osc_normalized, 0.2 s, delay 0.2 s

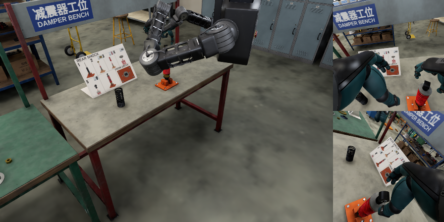R 491 -212 1164, 2 2 -100, 96 28 2, 70, tips 14 4 124, 23 88 126, 6 89 125, -10 40 64. L 499 -63 1277, -2 -40 -92, -100 10 -2, 76, tips 15 -1 124, 24 -92 125, 7 -93 125, -10 -40 66. Base. Camera -116 1250 1748, 31 -74 -60, -93 -37 -3

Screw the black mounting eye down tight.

[-0.172, -0.015, 0.139, 0.000, 0.000, 0.000, -0.46, 0.000, 0.000, 0.000, 0.000, 0.000, 0.000, 0.000, 0.000, 0.000, 0.000, 0.000, 0.000, 0.000, 0.000, 0.000, 0.000, 0.000, 0.000, -0.59, 0.000, 0.000, 0.000, 0.000, 0.000, 0.000, 0.000, 0.000, 0.000, 0.000, 0.000, 0.000, 0.000, 0.000, 0.000]
